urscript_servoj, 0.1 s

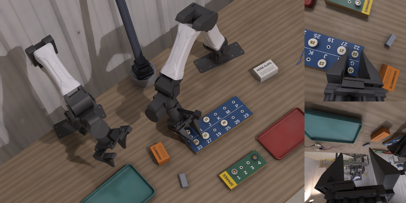R joints 10 -26 129 40 77 -26, 324 -233 125, 53 33 -78, -62 78 -9, 75. L joints 61 19 115 35 129 -108, 361 46 50, 61 18 -77, 26 -96 -1, 34. Camera 1106 -278 1649, -51 13 -85, 42 90 -11
servoj([0.1722, -0.4491, 2.2532, 0.6971, 1.3359, -0.4498]) # right
rq_move(0) # right
servoj([1.0633, 0.3316, 2.0158, 0.6130, 2.2445, -1.8792]) # left
rq_move(140) # left

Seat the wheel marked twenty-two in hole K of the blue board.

servoj([1.0633, 0.3393, 2.0216, 0.5929, 2.2454, -1.8793]) # left
